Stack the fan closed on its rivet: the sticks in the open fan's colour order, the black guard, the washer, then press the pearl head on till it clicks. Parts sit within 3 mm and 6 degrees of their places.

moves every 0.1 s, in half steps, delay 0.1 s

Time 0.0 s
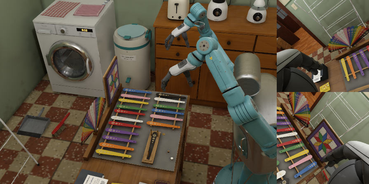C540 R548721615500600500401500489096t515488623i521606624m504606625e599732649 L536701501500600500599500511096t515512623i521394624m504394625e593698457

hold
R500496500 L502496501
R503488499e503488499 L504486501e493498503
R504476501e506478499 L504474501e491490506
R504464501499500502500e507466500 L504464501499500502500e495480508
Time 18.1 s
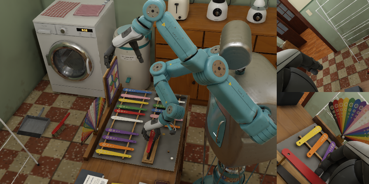C540 R507787505497600504402496518018t515530624i524563625m507562625e522733570 L484649473500600500599500512096t515512623i521394624m504394625e557651457

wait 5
R499502497
hold
hold
hold
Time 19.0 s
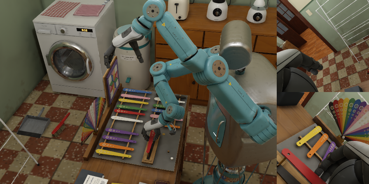C540 R506787504497600504402496518018t515530624i524563625m507562625e522733570 L484649473500600500599500512096t515512623i521394624m504394625e557651457

R500502500
R500504500
R500508500
R500508500
hold
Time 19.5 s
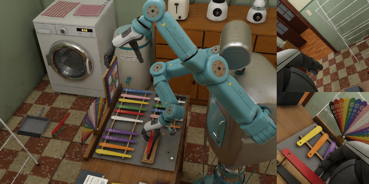C540 R506787504497600504402496518018t515530624i524563625m507562625e522733570 L484649473500600500599500512096t515512623i521394624m504394625e557651457

hold
hold
R502500501
hold
R502500501
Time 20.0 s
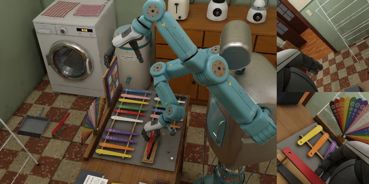C540 R507788505497600504402496518018t515530624i524563625m507562625e522733570 L484649473500600500599500512096t515512623i521394624m504394625e557651457

hold
hold
R499506502
R499514502497500501500
R499522502
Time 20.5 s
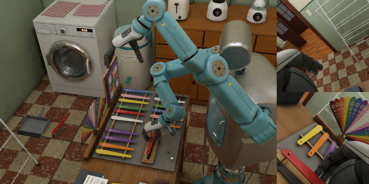C540 R507788505497600504402496518018t515530624i524563625m507562625e522734570 L484649473500600500599500512096t515512623i521394624m504394625e557651457

R500524500496500502500
R500526500496500502500e504506505
R500524500494500501500
R499522502
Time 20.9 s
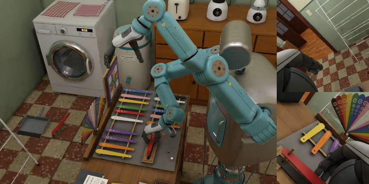C540 R507793505496600502402496518018t515530624i524563625m507562625e523736571 L484649473500600500599500512096t515512623i521394624m504394625e557651457

R502522501497500501500
R500520500497500501500
R500516500t500504499
Rt500501500i500499500m500499500
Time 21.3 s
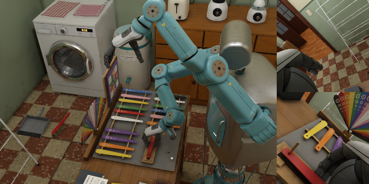C540 R507798505496600499402496518018t515530624i524563625m507562625e524738572 L484649473500600500599500512096t515512623i521394624m504394625e557651457

R500502500t500499500i500501500m500501500
Rt500499500i500502500m500501500
Rt500498500i500503500m500502500
Rt500498500i500503500m500503500
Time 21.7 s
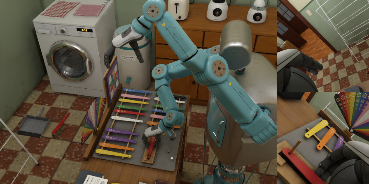C540 R506799505495600499402496518021t515528624i524564625m507563626e525738572 L484649473500600500599500512096t515512623i521394624m504394625e557651457

Rt500497500i500503500m500504500
Rt500498500m500504500
Rt500499500
hold
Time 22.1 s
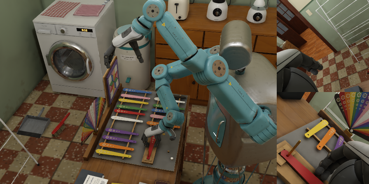C540 R507799505495600499402496518027t515525624i524568626m507568626e525738572 L484649473500600500599500512096t515512623i521394624m504394625e557651457

R500498500
R500482500
R499460502
R490436501e485466505
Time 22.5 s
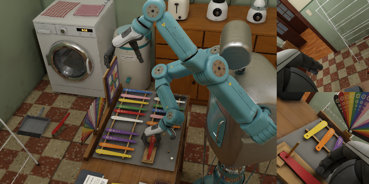C540 R507796505496600499402496518028t515525624i524568626m507569626e524738572 L484649473500600500599500512096t515512623i521394624m504394625e557651457

R474424500500498500500e481454507
R440440501500490500500e485452519
R412468502500478500500e492458531
R410488503500458500500
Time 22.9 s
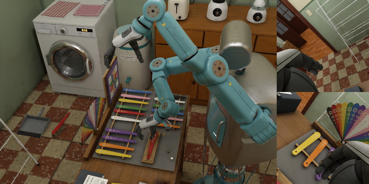C540 R498784505496600499401496514028t515525624i524568626m507569626e521730574 L484649473500600500599500512096t515512623i521394624m504394625e557651457

R424496503500442500500
R438500503500434500500
R446502503500432500500
R448502502500430500500e504468531
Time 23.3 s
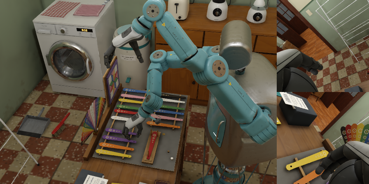C540 R483783505497600498404496473028t515525624i524568626m507569626e522723584 L484649473500600500599500512096t515512623i521394624m504394625e557651457

R450502503500432500500
R451502501498434499500
R454504501498436499500e492472487
R456508502499442502500e489484476
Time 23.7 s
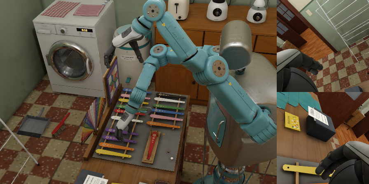C540 R473783506499600497428497431028t515525624i524568626m507569626e522717587 L484649473500600500599500512096t515512623i521394624m504394625e557651457

R460516502499448502500e491514470
R467526500500448500500
R474544500500444500500
R481558500500446500500
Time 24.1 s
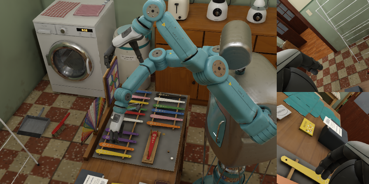C540 R464787506500600497459497409028t515525624i524568626m507569626e520719581 L484649473500600500599500512096t515512623i521394624m504394625e557651457

R491554499499464502500
R497538501
R499522502
R499510502
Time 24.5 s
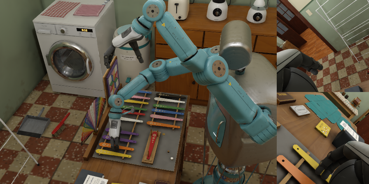C540 R463797506501600496479496402028t515525624i524568626m507569626e521729570 L484649473500600500599500512096t515512623i521394624m504394625e557651457

hold
hold
hold
R499500502
R499506502
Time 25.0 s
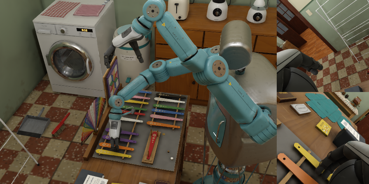C540 R463798506501600496479496402028t515525624i524568626m507569626e521730570 L484649473500600500599500512096t515512623i521394624m504394625e557651457

R499514502501500498500
R501516503
R500514500
R499512502
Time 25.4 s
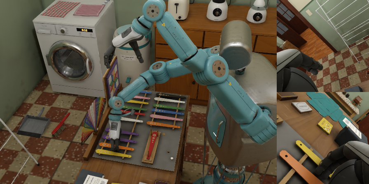C540 R463800507501600497479497402028t515525624i524568626m507569626e521731569 L484649473500600500599500512096t515512623i521394624m504394625e557651457

R500510500t500503500i500497500m499496500
R500506500t500506500i500495500m499494500
Ri500494500m500494500
Rt500505500m500495500
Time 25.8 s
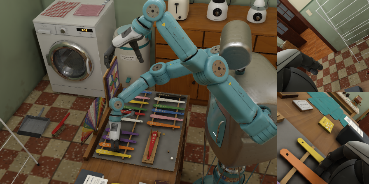C540 R462802507501600497479497402021t515529624i524564626m506565626e521732568 L484649473500600500599500512096t515512623i521394624m504394625e557651457

Rt500503499i500499499m500498499
Rt500504498i500499499m500498498
R500498500t501507498i500497499m500496498
R500482500t500506499
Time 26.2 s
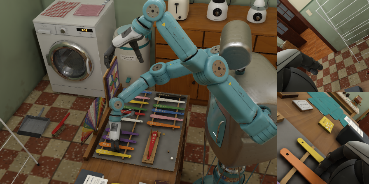C540 R462802506501600497479497402019t515530624i524563625m506563625e521732568 L484649473500600500599500512096t515512623i521394624m504394625e557651457

R500462500500502500500
R502440501500520500500e493454548
R507428500502538501500e493432565
R521436502502546501500e496424564
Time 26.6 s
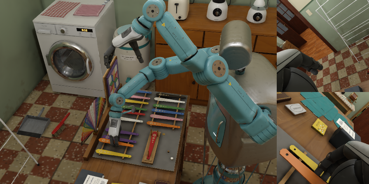C540 R462793507500600497470497405018t515530625i524562625m507563625e520728573 L484649473500600500599500512096t515512623i521394624m504394625e557651457

R532452499500548500500
R539466499498548499500
R543478497501546498500
R545488496501548498500
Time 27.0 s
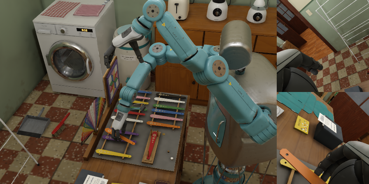C540 R469783507499600498440498420018t515530625i524562625m507563625e520713584 L484649473500600500599500512096t515512623i521394624m504394625e557651457

R548494496502554501500
R553496496502560501500
R557498497501564503500
R558498495501566503500
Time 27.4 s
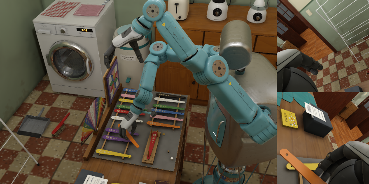C540 R480782506498600500414499449018t515530625i524562625m507563625e521712586 L484649473500600500599500512096t515512623i521394624m504394625e557651457

R561498495501566503500
R564500497502564501500
R570502498503562499500e487522439
R576502497504558501500
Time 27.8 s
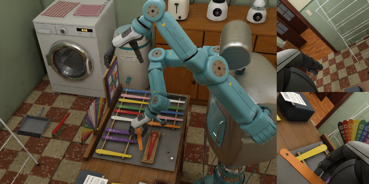C540 R493782505497600502400497493018t515530625i524562625m507563625e520718580 L484649473500600500599500512096t515512623i521394624m504394625e557651457

R567504496504542501500t501506499
R550508497503522499500
R529508500501510498500
R514506500
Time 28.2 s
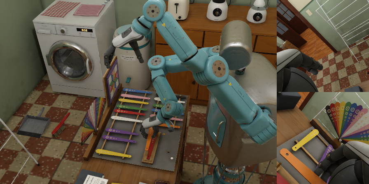C540 R505782505497600504402496519018t515530625i524562625m507563625e519723569 L484649473500600500599500512096t515512623i521394624m504394625e557651457

hold
hold
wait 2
R501508503500502500500
R502518504500504500500
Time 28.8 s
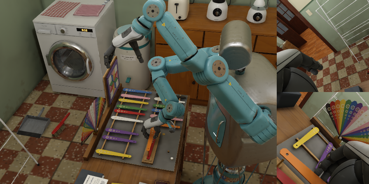C540 R506783505497600504402497520018t515530625i524562625m507563625e519724569 L484649473500600500599500512096t515512623i521394624m504394625e557651457

R501520503
R500516500
hold
hold
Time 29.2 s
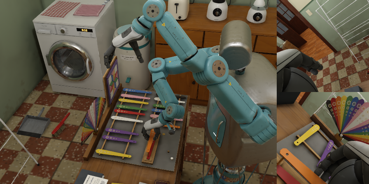C540 R507786505497600504402497521018t515530625i524562625m507563625e519726568 L484649473500600500599500512096t515512623i521394624m504394625e557651457

R500500500
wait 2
R500502500
R500506500
R500508500
R500508500
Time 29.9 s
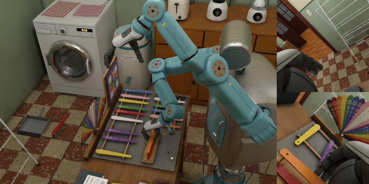C540 R506787505497600504402496521018t515530625i524562625m507563625e519726568 L484649473500600500599500512096t515512623i521394624m504394625e557651457

hold
hold
hold
R500508500
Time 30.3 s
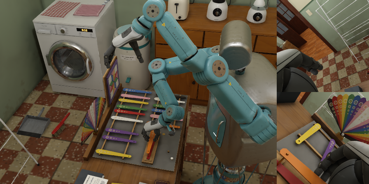C540 R506788505497600504402497521018t515530625i524562625m507563625e519727568 L484649473500600500599500512096t515512623i521394624m504394625e557651457

R500514500499500502500e501502498
R502520501e501504498
R500522500497500501500
R500526500497500501500
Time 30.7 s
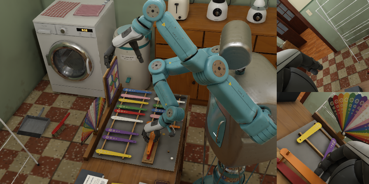C540 R506791505497600504402496521018t515530625i524562625m507563625e520728568 L484649473500600500599500512096t515512623i521394624m504394625e557651457

R499524502497500501500
R500522500497500501500
R500522500497500501500
R500520500
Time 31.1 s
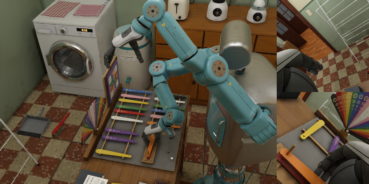C540 R507796505497600502402496522018t515530625i524562625m507563625e521731569 L484649473500600500599500512096t515512623i521394624m504394625e557651457

R499516502t500505499i499498500m500498500
R500508500t500502500i500499500m500499500
Rt500499500i500501500m500501500
Rt500499500
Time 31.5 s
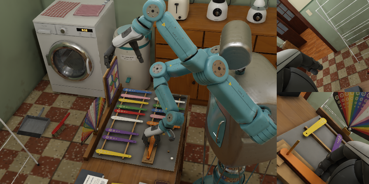C540 R506799505496600501402496521019t515529625i524562626m507563626e521732569 L484649473500600500599500512096t515512623i521394624m504394625e557651457

Rt500498500i500502500m500502500
Rt500497500i500503500m500503500
Rt500495500i500504500m500504500
Rt500494500
hold
